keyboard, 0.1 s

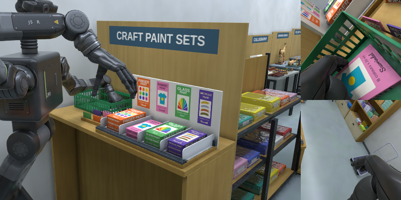R -107 207 839, 0 100 0, 100 0 -3, 96, tips 15 -12 123, 21 106 124, 4 106 125, -13 107 122, -28 104 102. L -226 594 1880, 11 99 10, -69 0 72, 96, tips 15 9 124, 21 -106 124, 4 -104 125, -13 -104 121, -28 -101 104. Base. Camera 613, 0 26 97, 100 -2 0

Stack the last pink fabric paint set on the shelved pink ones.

L> x11 thumb 0 -2 1 ring 0 1 0
